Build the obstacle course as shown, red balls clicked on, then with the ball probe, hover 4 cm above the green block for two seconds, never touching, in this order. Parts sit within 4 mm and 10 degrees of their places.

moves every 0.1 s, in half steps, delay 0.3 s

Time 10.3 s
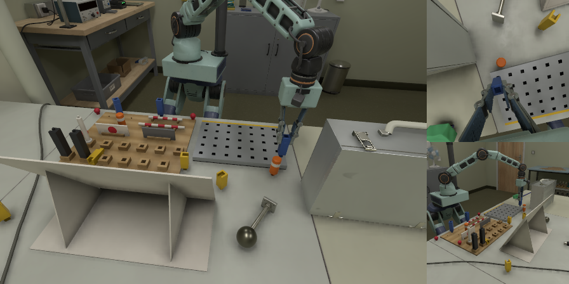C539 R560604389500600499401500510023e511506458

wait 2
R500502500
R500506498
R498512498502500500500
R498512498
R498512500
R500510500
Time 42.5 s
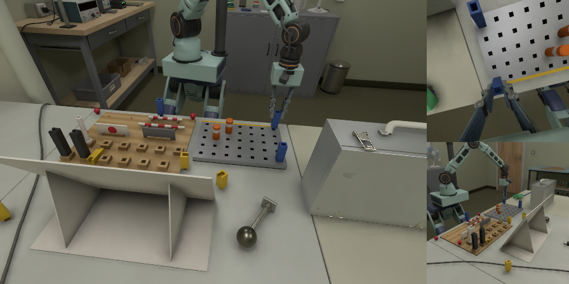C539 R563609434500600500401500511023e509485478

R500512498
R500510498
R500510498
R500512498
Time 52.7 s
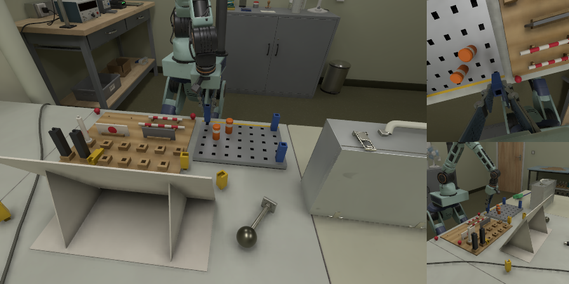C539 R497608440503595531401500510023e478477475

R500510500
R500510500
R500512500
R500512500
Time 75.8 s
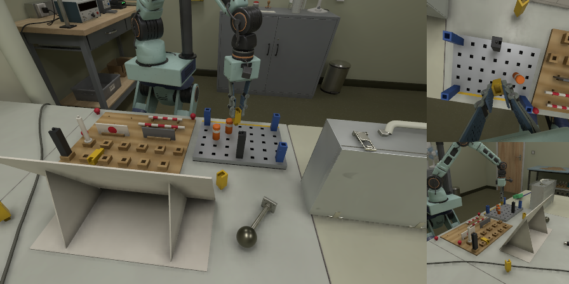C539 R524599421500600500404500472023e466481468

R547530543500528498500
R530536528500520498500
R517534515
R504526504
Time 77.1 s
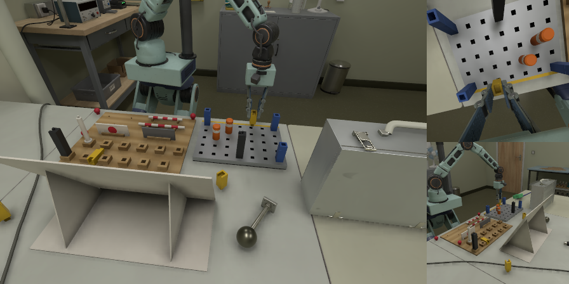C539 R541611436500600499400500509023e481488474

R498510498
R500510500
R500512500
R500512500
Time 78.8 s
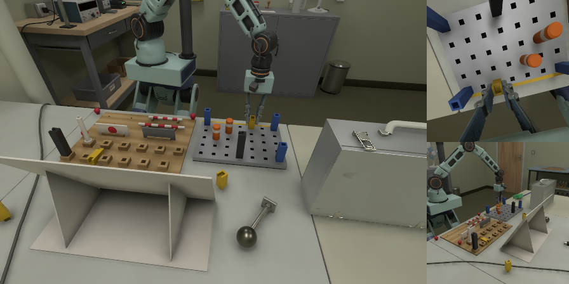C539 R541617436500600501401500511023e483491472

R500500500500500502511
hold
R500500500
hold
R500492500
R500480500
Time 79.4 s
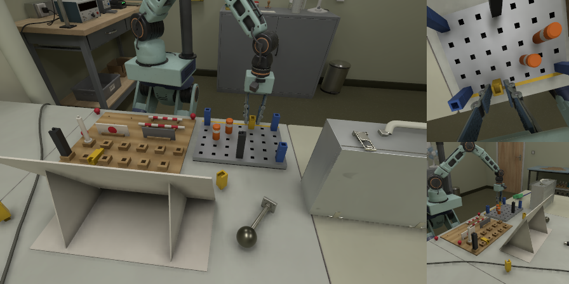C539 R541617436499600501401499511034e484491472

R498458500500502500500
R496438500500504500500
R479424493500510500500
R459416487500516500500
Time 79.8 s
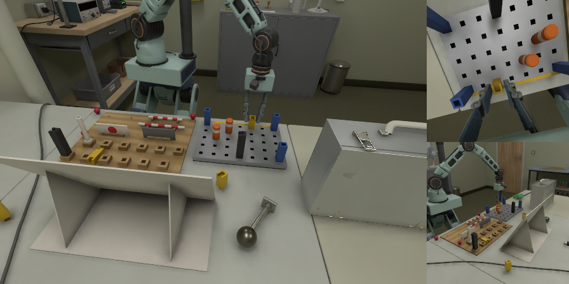C539 R541615436499600501401499511034e483490472

R435424483500520500500
R416438478502522500500
R404458473502524500500
R398472469500526502500
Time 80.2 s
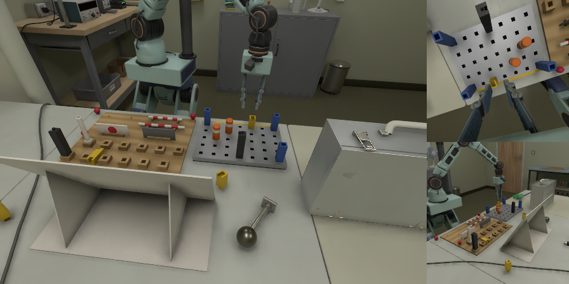C539 R535598434499600500402499520034e475482476

R396482471500528502500
R394490471500530502500
R392496470502532502500
R392498470502532502505
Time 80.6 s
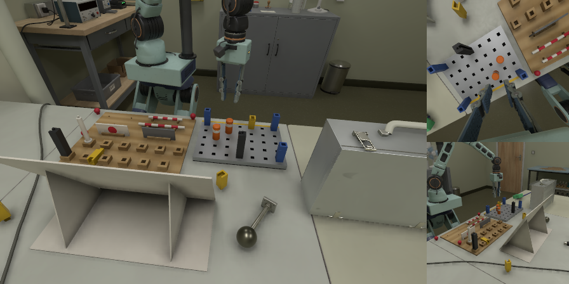C539 R514589428500600500407500538034e462473480

R394500469500532500500
R396500469498534500508
R394500469500536502500
R394500469500534502503
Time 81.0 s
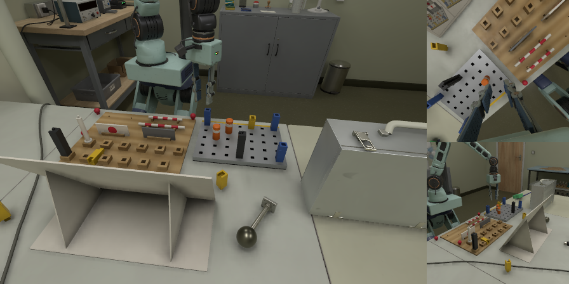C539 R491588422500600501419499558037e452469483

R394500471500534502500
R392500470500536502500
R394500469500536502500
R394500469498534502500
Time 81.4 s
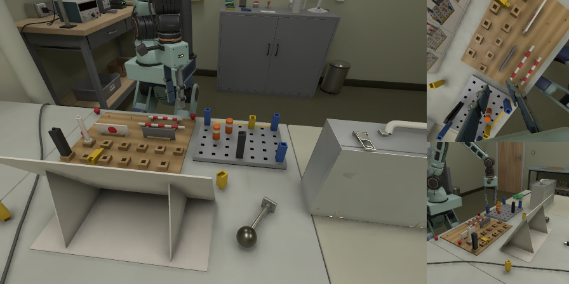C539 R468588415500600501437500577045e445467483

R394500469498532502500
R392500470500532500500
R392500470500532500500
R394500469500532502500
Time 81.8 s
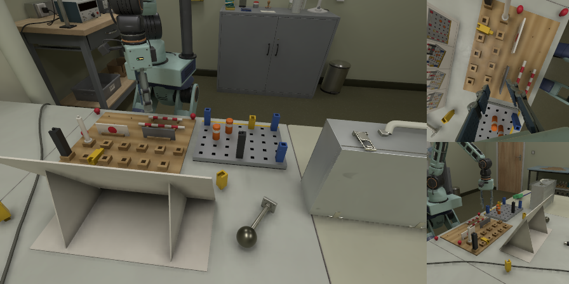C539 R447588410500600501456499590045e440467481

R394500471498530502500
R394500469498528502500
R392498470500526502500
R394500469500524502500
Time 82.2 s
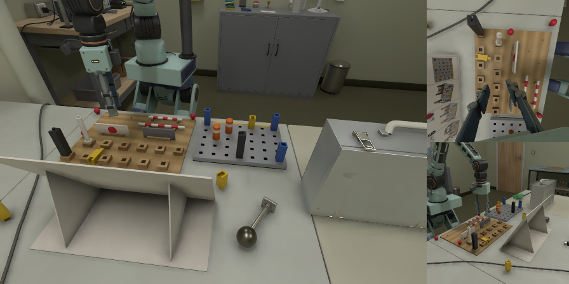C539 R422588402500600501482499598045e436469475

R400500473498520500500
R412500476498516500500
R424500479498514502500
R441500482498510502500
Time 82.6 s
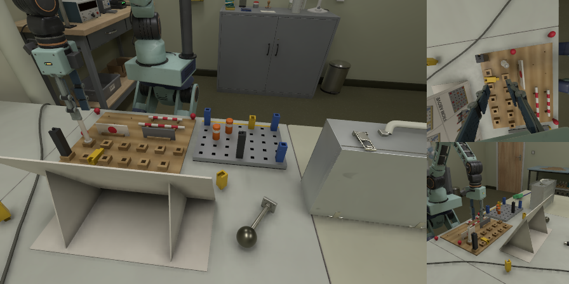C539 R401588396500600501499499600045e431473466

R459502489500506502500e492516478
R477508494500504502500
R492510495
R496508498
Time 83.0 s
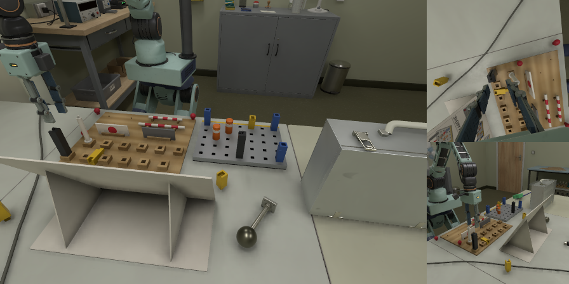C539 R383588391500600500510500600045e425478459

hold
hold
hold
R500506498
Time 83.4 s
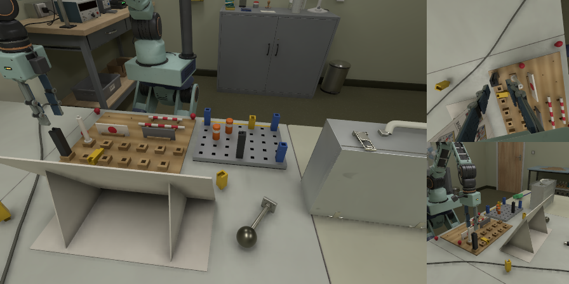C539 R381589391500600500511500599045e424480457

R499514492
R499524488500498500500
R497530486
R497538490500498500500
R500542494
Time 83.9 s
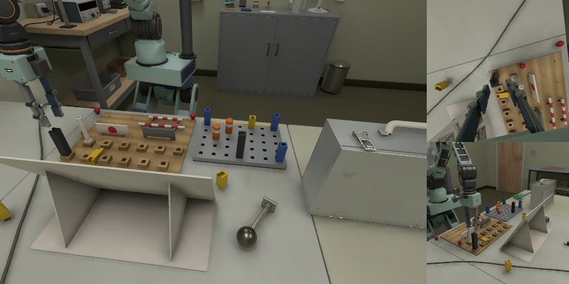C539 R381591390499600500511500599045e424480456

R500538500
R500530500
R500522502
R500514500
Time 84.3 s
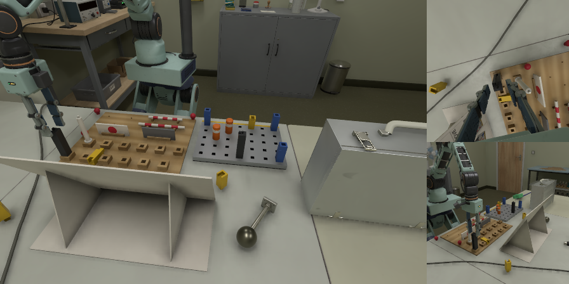C539 R381599388500600501510499600045e423484451

hold
hold
R500500500500500500467
hold
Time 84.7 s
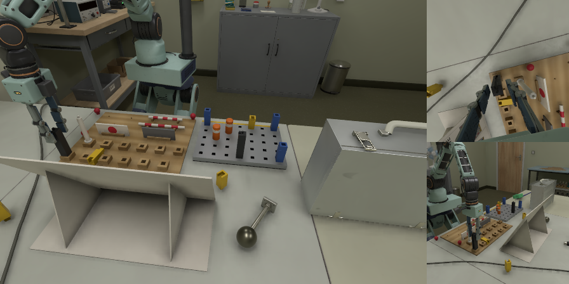C539 R381604388500600500510500600045e423486449

hold
hold
hold
hold
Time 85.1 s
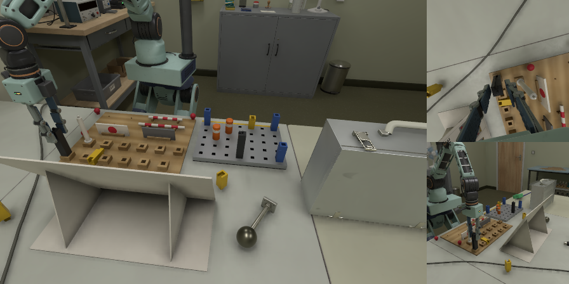C539 R381604388500600500510500600034e423486449

hold
hold
R500488500
R502474500500498500500
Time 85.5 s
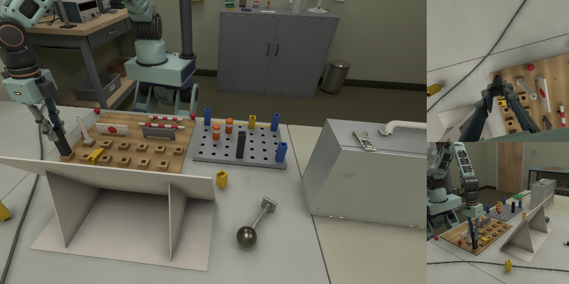C539 R381604388500600500510500600023e423486449

R508454501500492500500
R520442503500482500500
R546446503500468500500
R569460505500456500500
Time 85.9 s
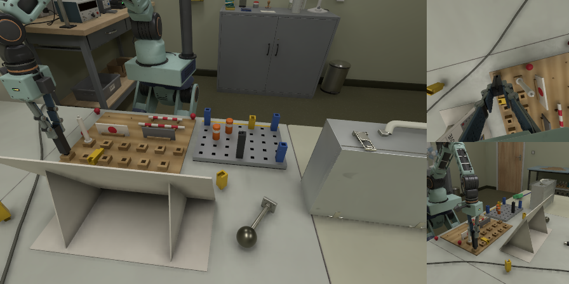C539 R381600388500600500508500600023e423485450

R577474507502450500500
R577482507502446500500
R573490505502446500500
R570492503500446500500
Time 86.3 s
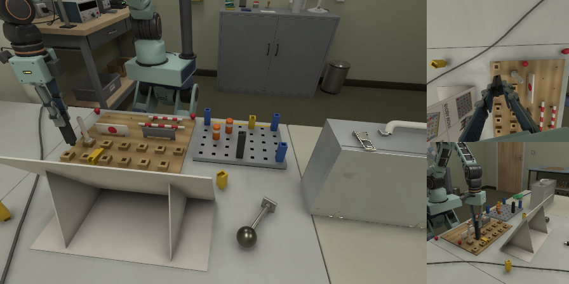C539 R392590389499600499482500598023e426479458

R566494503500446498500
R562496504500448500500
R560498504500448500500
R560498504500446500500
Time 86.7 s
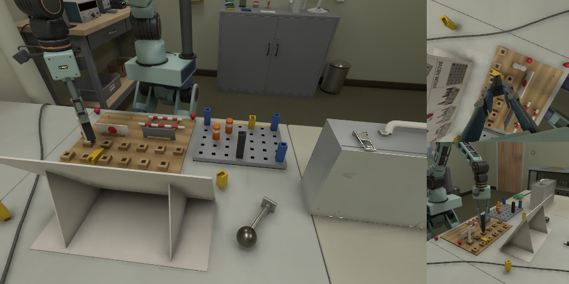C539 R408588390499600500445500583023e430475464

R558498504502446500500
R558500504502448500500
R556500504500448498500
R556500504500446498500
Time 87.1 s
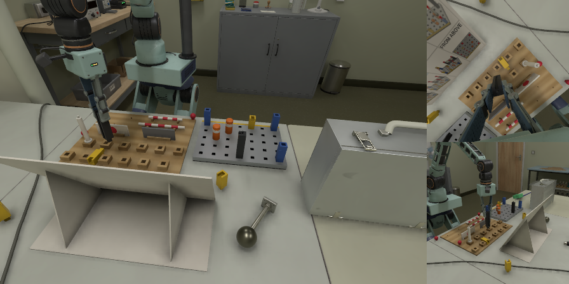C539 R421587391499600499416500555023e432473467

R554498504500448500500
R556500504500448500500
R556500504500448500500
R556500504500448500500
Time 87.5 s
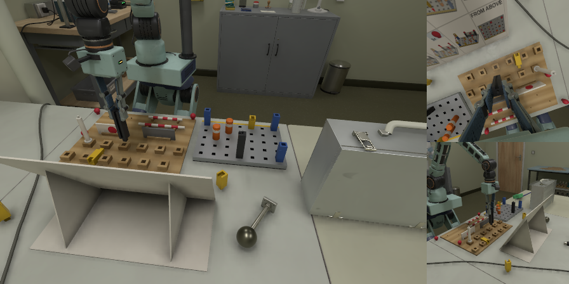C539 R431587392500600499403500523023e433472468

R556500504500446500500
R556500504500446500500
R558500504500448500500
R558500504500448500500
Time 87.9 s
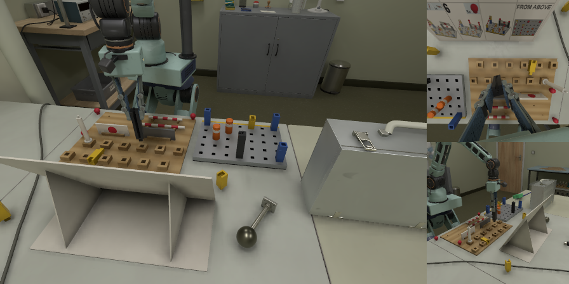C539 R445587393500600499402500478023e435472469

R561502506500446498500
R562502504500446498500
R564502503498448500500
R569504505500448500500
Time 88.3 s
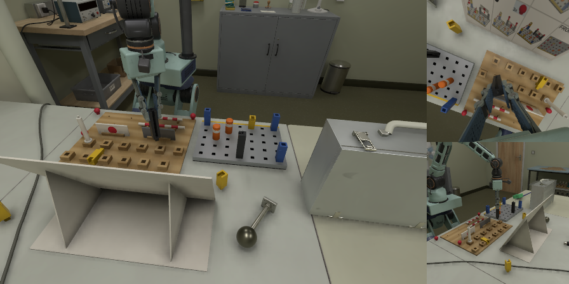C539 R458587394500600500419500441023e437473468

R573508507500448500500
R575510505500448500500
R573512505498452500500
R566518503498458498500
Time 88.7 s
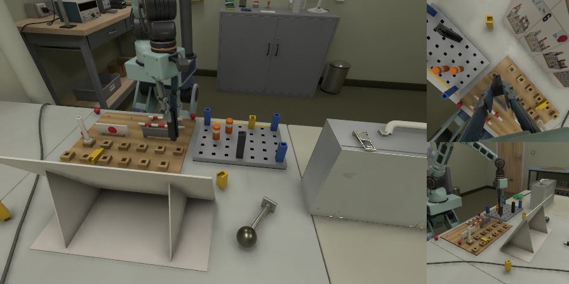C539 R470588395501600500444500417023e440474466

R554528504500466498500
R542534503500474498500
R522534500500486500500
R506526500
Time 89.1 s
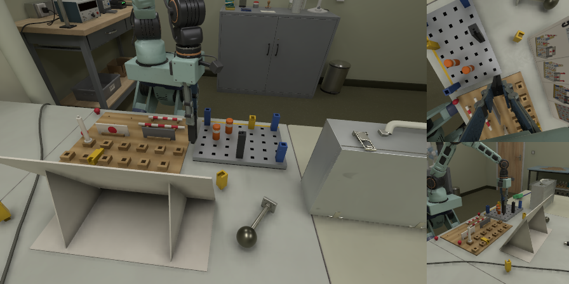C539 R487592396501600500480500402023e444478461

R500518500
R498510502
R500504500
R500502498500498500500
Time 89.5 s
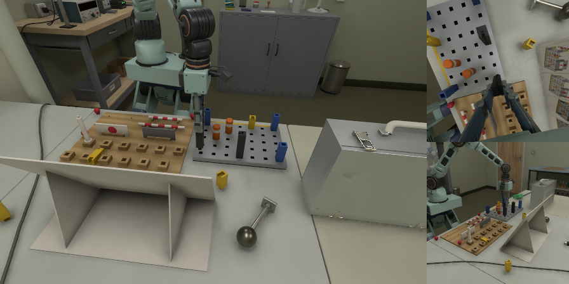C539 R491598396501600500489500401023e447481457

hold
hold
hold
R502500500
